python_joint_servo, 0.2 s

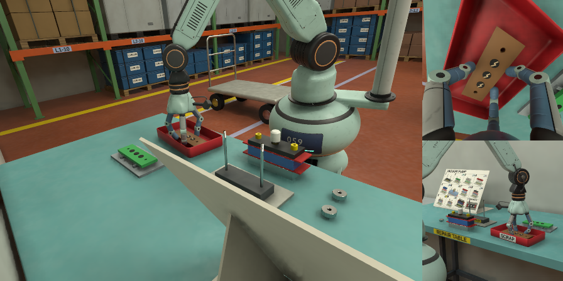R joints 41 27 112 11 35 -29, 321 -299 22, -1 0 -100, 94 -35 -1, 57, tips 0 -43 147, 26 20 145, -27 20 145. Torso joints 227. Base. Camera 898 211 357, -74 -52 -42, -55 83 -7
arm.servo_j([0.709, 0.463, 1.953, 0.186, 0.607, -0.503])
arm.gripper.move(0.057)
arm.move_thumb(0.000, -0.043, 0.147)
arm.move_index(0.026, 0.020, 0.145)
arm.move_middle(-0.027, 0.020, 0.145)
torso.move(0.227)
base.move(0.000, 0.000, 0.000)

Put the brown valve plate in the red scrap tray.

arm.gripper.move(0.063)
arm.move_thumb(0.000, -0.047, 0.147)
arm.move_index(0.030, 0.022, 0.145)
arm.move_middle(-0.031, 0.022, 0.145)
